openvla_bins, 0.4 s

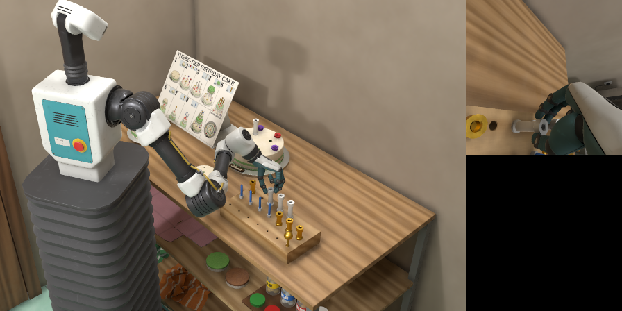R 135 120 2160, 8 97 23, 98 -12 16, 19, tips 14 27 125, 24 61 126, 7 61 126, -10 40 66, -21 39 59. Base. Camera 1443, 0 -82 -57

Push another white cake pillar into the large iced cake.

128 125 126 128 128 128 6 128 133 126 128 126 127 127 126 127 128 128 124 129 128 125 128 128 128
